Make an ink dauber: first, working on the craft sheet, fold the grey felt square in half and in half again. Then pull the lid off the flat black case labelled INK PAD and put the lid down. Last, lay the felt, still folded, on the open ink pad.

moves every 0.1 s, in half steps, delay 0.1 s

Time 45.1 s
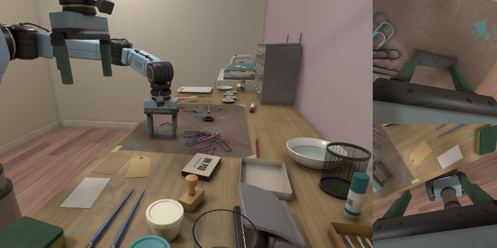C519 R446516381500600500463500407110e393473330 L478574441500600500401500516072e431506499

hold
hold
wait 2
L498500500500500500490
L498502502500500500490
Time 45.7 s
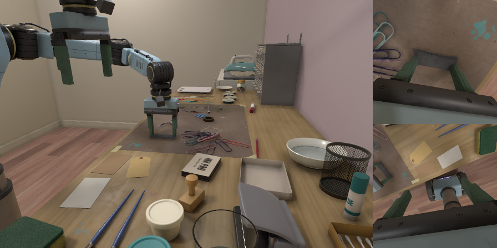C519 R446516381500600500463500407110e393473330 L478574441500600500401500516070e431506499

L500502502500500500490
L500500500500500500490
L500500500500500500490
L500502500500500500490
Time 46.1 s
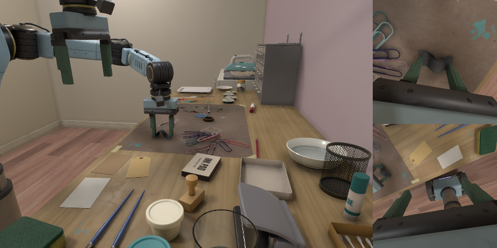C519 R446516381500600500463500407110e393473330 L477574441500600500401500516045e431506499

L500502500500500500490
L500500500500500500490
L500500500500500500492
hold
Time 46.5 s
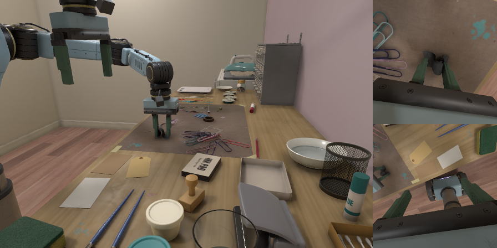C519 R446516381500600500463500407110e393473330 L477574441500600500401500516026e431506499

hold
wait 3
L500490500
L500482500
L500486500
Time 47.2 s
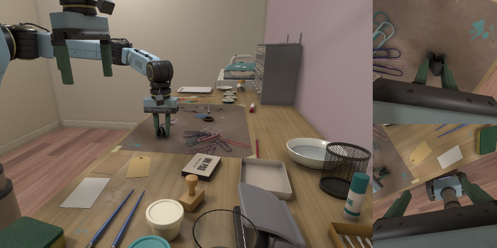C519 R446516381500600500463500407110e393473330 L477573441500600500401500516026e431506499

hold
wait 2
L502500500500500500490
L502500500500500500490
L500500500500500500490
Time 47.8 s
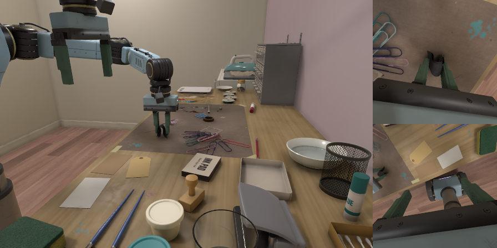C519 R446516381500600500463500407110e393473330 L477572441500600500401500516025e431505499

L500500500500500500492
L500500500500500500492
hold
hold
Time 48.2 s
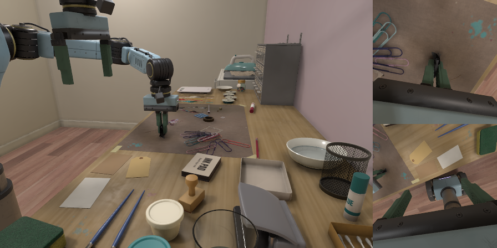C519 R446516381500600500463500407110e393473330 L478572441500600500401500516007e431505499

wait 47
L500500500500500500540
L500500500500500500540
L500500500500500500540
L500500500500500500539
hold
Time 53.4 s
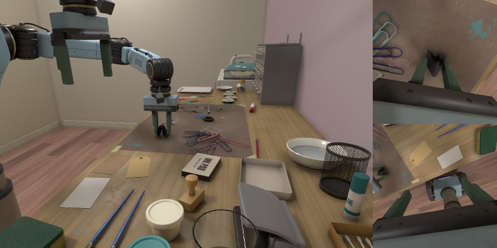C519 R446516381500600500463500407110e393473330 L478572441500600500401500516041e431505499

hold
hold
hold
hold
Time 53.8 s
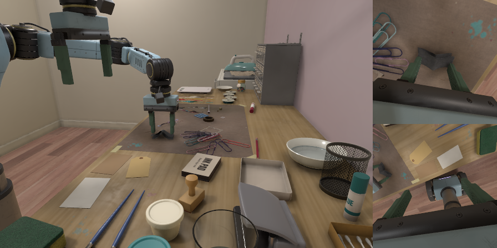C519 R446516381500600500463500407110e393473330 L478572441500600500401500516065e431505499

hold
L500500496
L499502488
L497502488
L498500494
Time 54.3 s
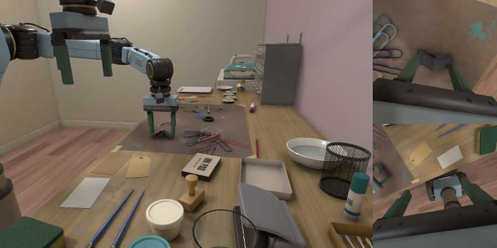C519 R446516381500600500463500407110e393473330 L477572440500600500401500516065e431505499

L500500498
hold
hold
L500500500500500500523
hold
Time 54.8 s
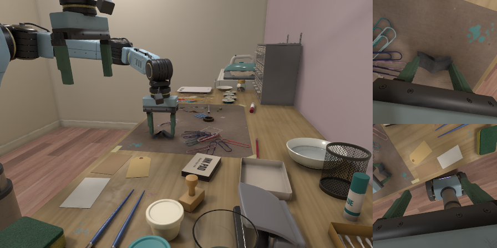C519 R446516381500600500463500407110e393473330 L477572439500600500401500516065e432505498

hold
hold
L500502500
L502508500
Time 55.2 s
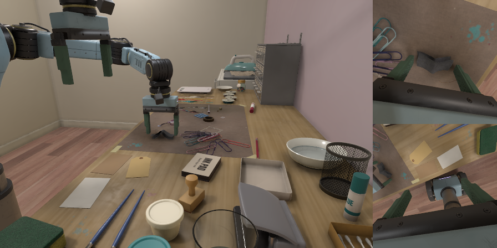C519 R446516381500600500463500407110e393473330 L477572439500600500401500516088e432505498

L504514500
L504514500
L502510500
hold
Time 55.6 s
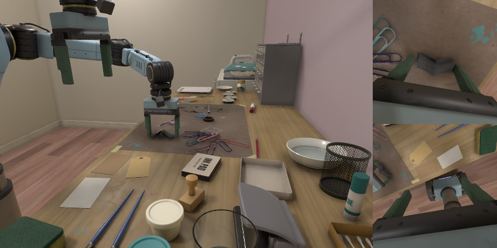C519 R446516381500600500463500407110e393473330 L478574439500600500401500516088e432506497

hold
hold
L500500500500500500460
L500500500500500500460
L500500500500500500460
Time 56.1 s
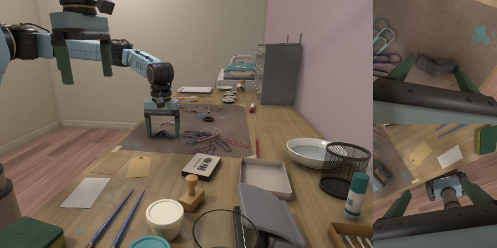C519 R446516381500600500463500407110e393473330 L478575439500600500401500516082e432507497

L500500500500500500490
L500500500500500500490
L500500500500500500490
L500500500500500500490
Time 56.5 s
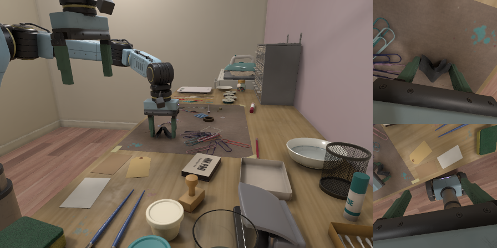C519 R446516381500600500463500407110e393473330 L478575439500600500401500516054e432507497

L500500500500500500490
L500500500500500500490
L500500500500500500490
L500500500500500500490
